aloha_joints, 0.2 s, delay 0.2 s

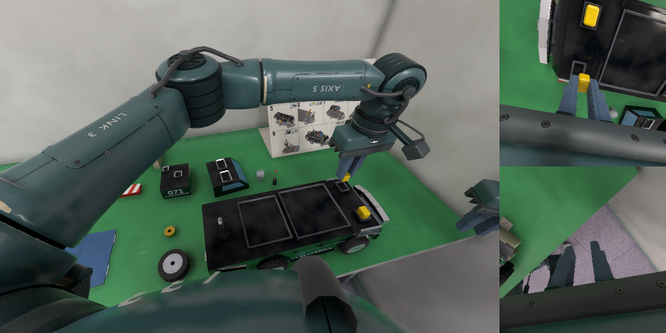R joints 96 71 -103 103 -91 82 31, 433 -381 114, 1 -1 -100, 0 -100 1, 23. L joints 94 -7 -91 66 -86 91 102, 464 -106 176, 0 1 -100, -50 87 0, 15. Torso joints 383. Base. Head 16 46. Camera 107 21 512, 67 19 -72, 27 -96 0
[1.645, -0.114, -1.585, 1.154, -1.498, 1.585, 1.788, 0.13, 1.672, 1.246, -1.806, 1.797, -1.583, 1.423, 0.549, 0.21, 0.383, 0.000, 0.000, 0.000, 0.272, 0.798]

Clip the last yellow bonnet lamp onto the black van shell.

[1.611, -0.143, -1.606, 1.117, -1.521, 1.550, 1.773, 0.00, 1.672, 1.246, -1.806, 1.796, -1.582, 1.422, 0.548, 0.21, 0.383, 0.000, 0.000, 0.000, 0.270, 0.798]
